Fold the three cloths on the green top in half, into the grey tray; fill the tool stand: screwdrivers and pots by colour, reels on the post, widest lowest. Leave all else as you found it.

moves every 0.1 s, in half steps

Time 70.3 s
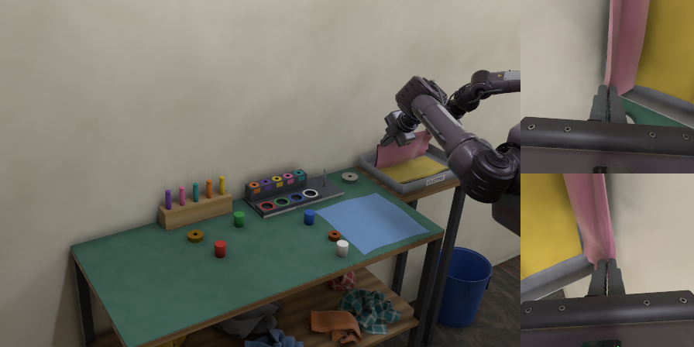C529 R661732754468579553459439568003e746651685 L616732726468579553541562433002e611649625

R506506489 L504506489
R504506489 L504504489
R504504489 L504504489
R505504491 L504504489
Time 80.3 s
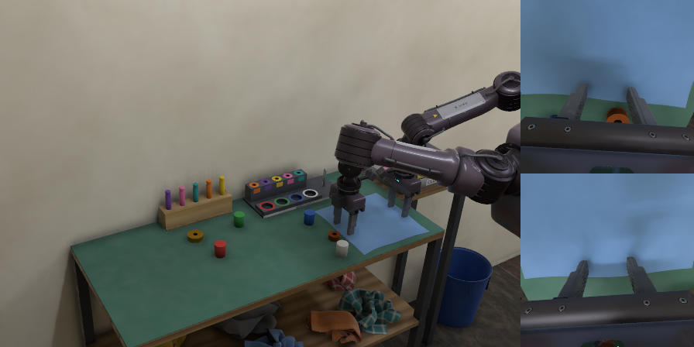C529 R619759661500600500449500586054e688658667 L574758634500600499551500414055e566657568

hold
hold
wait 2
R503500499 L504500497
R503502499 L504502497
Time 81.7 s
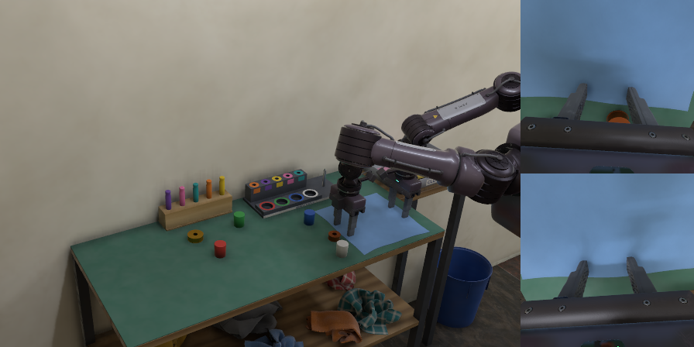C529 R620759662499600500449499586053e688659667 L574760635500600500551500414055e566657569

R503502499 L503504499500500500490
L503502499500500500490
hold
L503504499
hold
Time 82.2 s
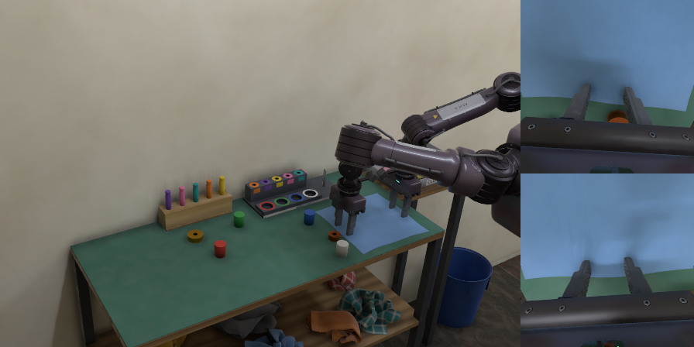C529 R620759662500600500449500586046e688659667 L574760635499600500551500414046e566657569

R503502499500500500491 L503504499500500500491
hold
R502504501
hold
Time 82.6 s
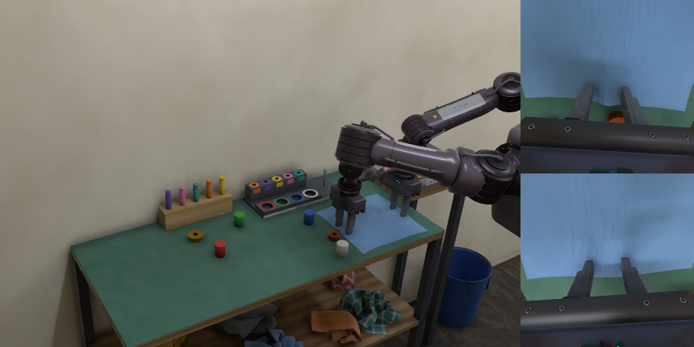C529 R620760661500600500449500586038e688659667 L574760635499600500551500414038e566657569

R502502501500500500492 L503502499501500498491
L503504499
R503502499502500501490 L501504498500500500492
R503504499502500501490
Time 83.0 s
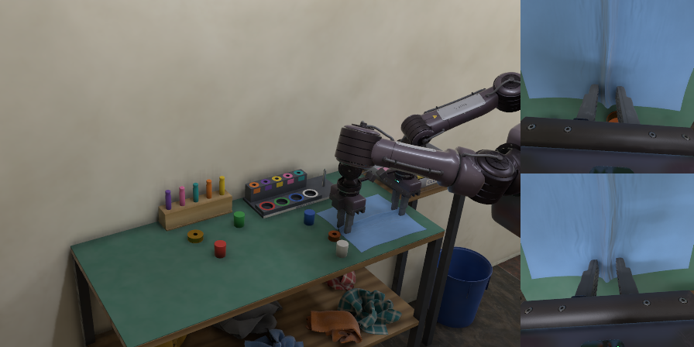C529 R620760661500600500449500586021e688659667 L574760635500600500551500414023e566658569

R503502499500500500492 L502504496500500500490
L502504496500500500490
R502504501500500500493 L503504499500500500493
R502504501500500500493 L503504499498500499493
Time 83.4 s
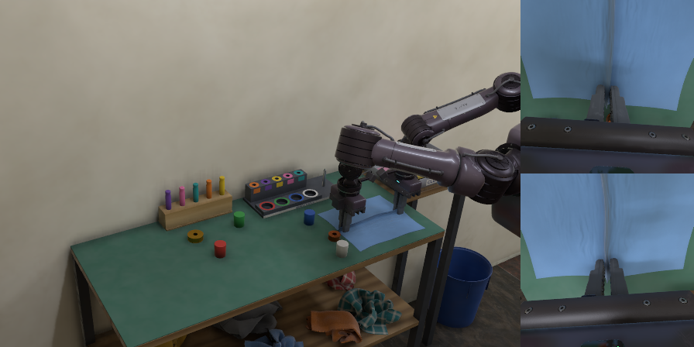C529 R620760662500600500449500586005e688659667 L574760635500600500551500414005e566658569

R503502499500500500495
L504504497500500500500
R502504501
hold
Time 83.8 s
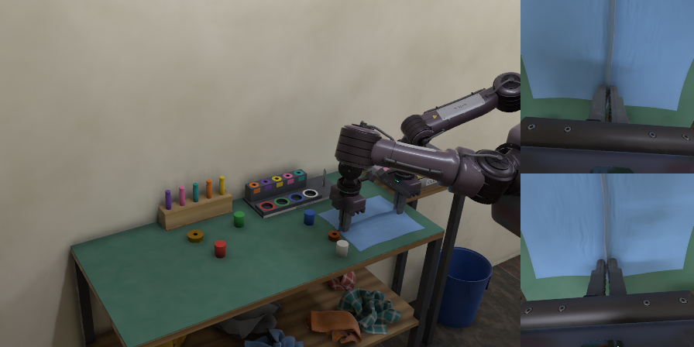C529 R620760662500600500449500586005e688659667 L574760635500600500551500414004e566658569

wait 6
L502506496
hold
hold
L502504496
hold
hold
hold
L504506497
hold
hold
L502504496
hold
hold
hold
L504506497
hold
hold
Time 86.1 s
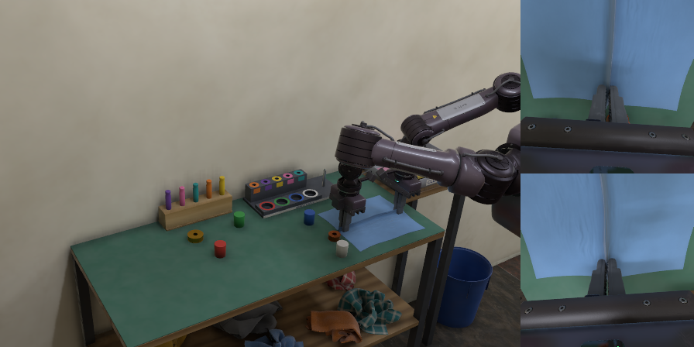C529 R620760661500600500449500586003e688659667 L574760635500600500551500414004e566658569

L502504496
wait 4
L504506497
hold
hold
L502504496
hold
hold
hold
L504506497
hold
hold
L502504496
hold
hold
hold
L504506497
hold
hold
L502504496
hold
hold
R502500501 L504502497
R502498501 L504500497
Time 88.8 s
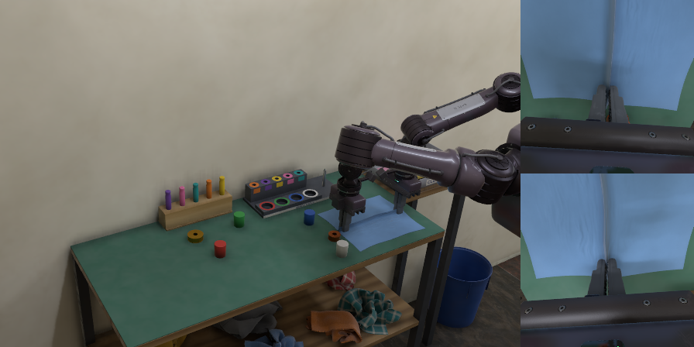C529 R620760661500600500449500586003e688659667 L574760635500600500551500414004e566658569

R503496499 L503498499
R503494499 L504496497
L504496497500500500495
hold
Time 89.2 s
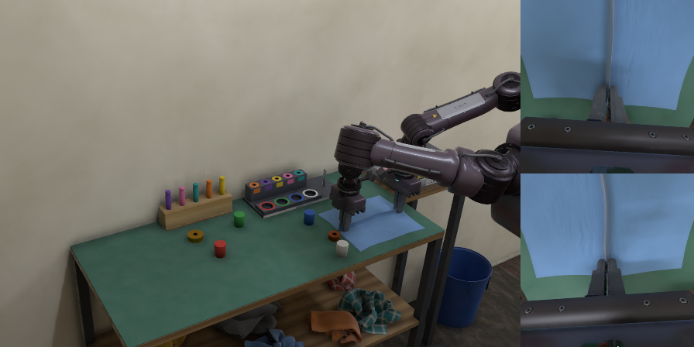C529 R620759662500600500449500586003e688659667 L574759635500600500551500414003e566658568

hold
hold
hold
hold
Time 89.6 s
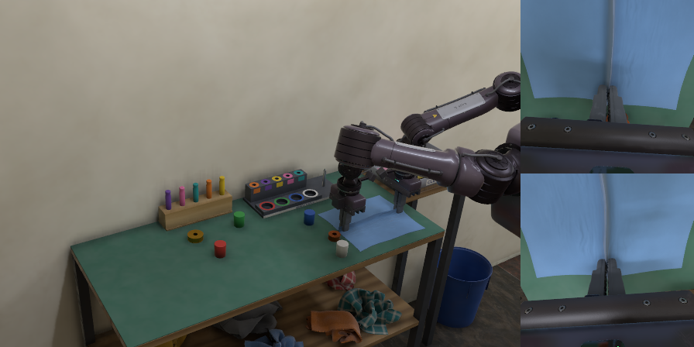C529 R620759662500600500449500586003e688659667 L574759635500600500551500414002e566658568

R503488499 L501486498
R503474499 L501474498
R505462498 L503462499
R505454498 L503454499
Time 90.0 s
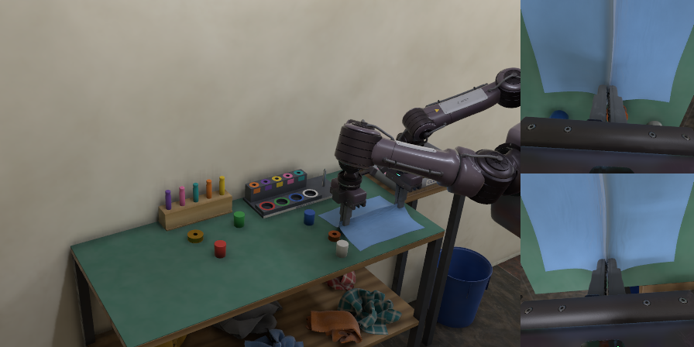C529 R620753662500600500449500586003e689656668 L574753634500600500551500414002e566656567

R503450499 L503450499
R503452499 L503448499
R503452499 L503450499
R503450499 L503452499
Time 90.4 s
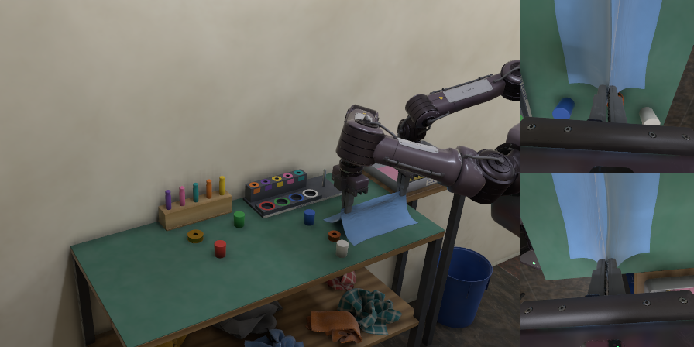C529 R620742662500600500449500586003e691650667 L574742635500600500551500414002e566653564

R503450499e504470493 L503450499e507478499
R503452499e502462488 L503450499e509476500
R504452497e502460483 L503450499e508474502
R505452498e503466486 L503450499e510468503
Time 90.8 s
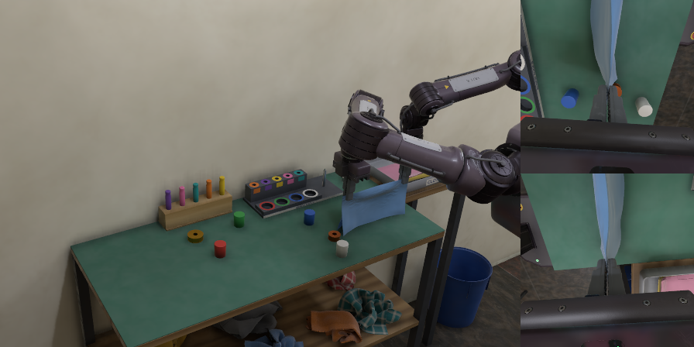C529 R620731661500600500449500586003e692642665 L574731635500600500551500414002e567648563

R506452501e506472489 L506450501499502502500e511464504
R511452506e510468490 L511452506e514464508
R520454513e518464492 L517454514e516462516
R529460522502502501500e527468501 L529458522502500501500e520458522
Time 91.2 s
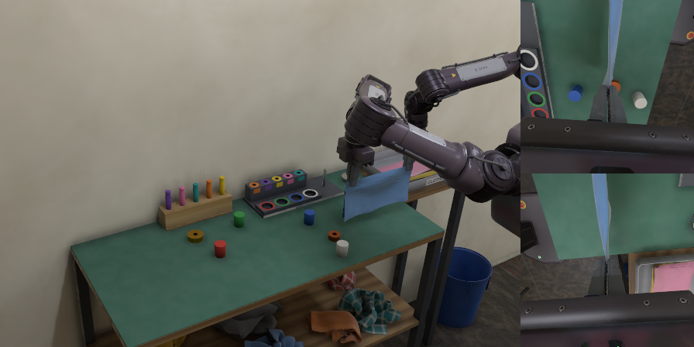C529 R622721664500600500449500586003e696634663 L577721637500600500551500414002e570640564

R541470534e538478514 L542470532e521466532
R551480539502500501500e546486520 L550480541504500502500e517478544
R556486544e549490522 L555486546e517484548
R555490546502500501500e548492521 L555490546502500501500
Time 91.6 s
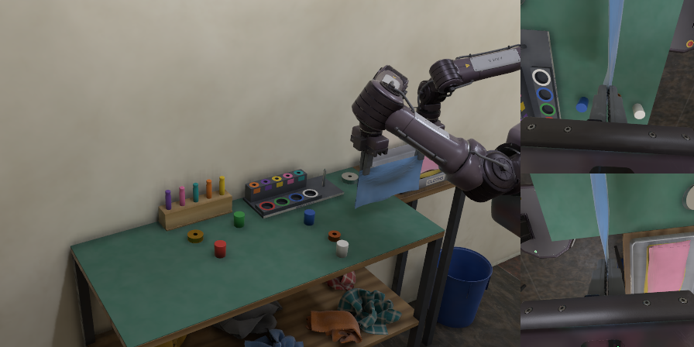C529 R633717673499600502449498586003e706630668 L588717646499600501550502414002e575633572

R555492546504500502500e549492520 L556492544504500502500
R556490544 L554490543
R557490542504500502500 L554490543504500502500
R556492544 L555490546
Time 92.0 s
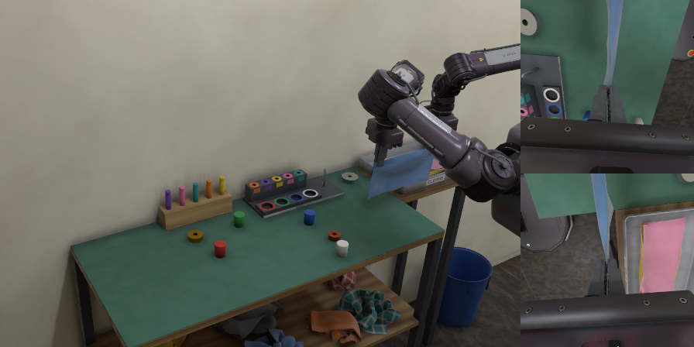C529 R645715683497600504449495586003e719628672 L599715657497600503551504414002e579631583

R555490546503500499500 L555490546502500501500
R555490546503500499500 L555490546504500502500e539482549
R556492544504500502500 L556492544e547474544
R554490543 L554490543504500502500e546484545
